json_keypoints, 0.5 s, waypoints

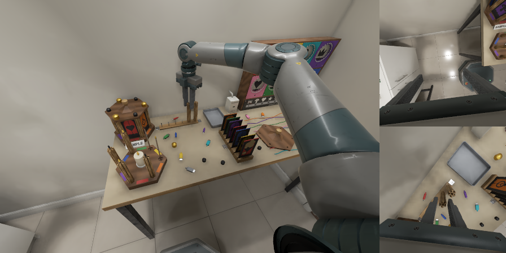R 727 -186 126, 0 0 -100, -86 -51 0, 32. L 458 536 295, 0 0 -100, 0 -100 0, 128. Base. Head -16 42. Camera 135 -21 527, 71 -21 -67, -27 -96 0
{"right": {"points": [727.2, -186.0, 246.1, 749.5, -173.1, 126.0, 704.7, -199.5, 126.1]}, "left": {"points": [458.1, 536.5, 415.4, 457.9, 462.3, 295.5, 457.8, 610.3, 295.3]}, "base": [0.0, 0.0, 0.000], "head": [-0.279, 0.733]}

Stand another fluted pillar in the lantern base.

{"right": {"points": [726.9, -185.6, 240.5, 735.7, -180.7, 120.6, 718.4, -190.9, 120.5]}, "left": {"points": [458.1, 536.1, 415.4, 458.1, 462.0, 295.5, 457.9, 610.0, 295.3]}, "base": [0.0, 0.0, 0.001]}
